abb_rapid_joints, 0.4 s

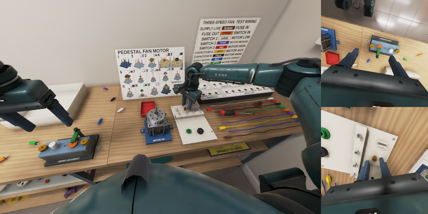R joints 93 42 -106 86 -87 76 -76, 519 -232 45, 1 0 -100, 87 50 0, 28. L joints 108 68 -84 127 110 -103 62, 333 261 231, 1 -1 -100, -1 100 -1, 88. Torso joints 381. Base. Head -10 45. Camera 110 -13 472, 70 -12 -71, -17 -99 0
T_ROB_R: MoveAbsJ [93.0,41.6,-106.1,86.4,-87.0,75.9,-75.8], vmax, fine, tool0;
T_ROB_R: g_MoveTo 28.2;
T_ROB_L: MoveAbsJ [108.4,67.8,-84.3,126.7,109.5,-103.2,62.1], vmax, fine, tool0;
T_ROB_L: g_MoveTo 87.6;
Set_torso [381.4];
Set_base [0.0,0.0,0.0];
Set_head [-9.5,45.0];

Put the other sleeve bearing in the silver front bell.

T_ROB_R: MoveAbsJ [91.2,41.2,-106.5,85.8,-88.2,74.1,-75.6], vmax, fine, tool0;
Set_base [-0.2,-0.1,0.0];
Set_head [-9.4,45.0];
